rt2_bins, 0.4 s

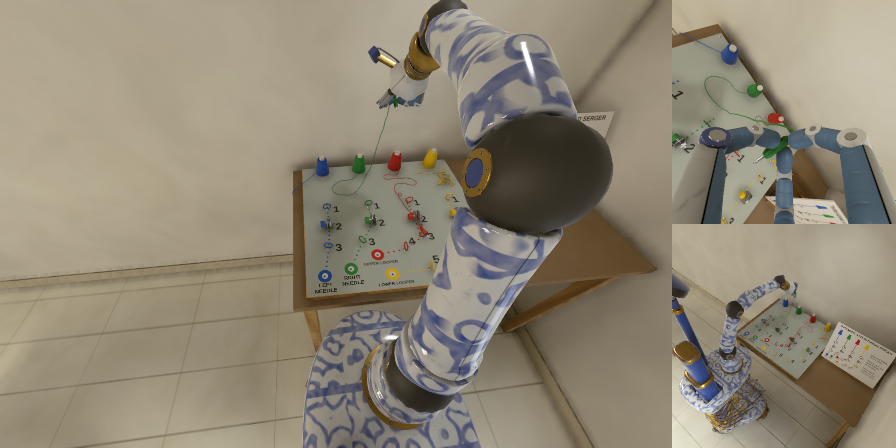R 646 -83 1138, 68 0 -73, 35 -88 33, 10, tips 0 -13 132, 11 7 132, -11 7 132. Base. Head -6 51. Camera 15 142 1430, 62 -7 -78, -11 -99 0

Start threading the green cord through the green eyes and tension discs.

0 124 117 185 128 101 130 241 128 128 128 128 128 128 128 128 128 128 128 128 128 128
